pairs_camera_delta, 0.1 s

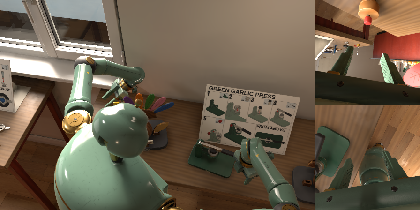R 345 283 1252, 4 61 79, 36 73 -58, 60. L -259 -17 1561, -75 61 26, 32 68 -66, 55. Base. Camera 1350, -3 -62 -79

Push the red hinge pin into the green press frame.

R: position x=+0 y=+0 z=+0 | L: position x=-17 y=+24 z=+27 rotation rx=+1.4 ry=-6.9 rz=+2.7 | base forward=+0 left=+0 turn_left=+0.0
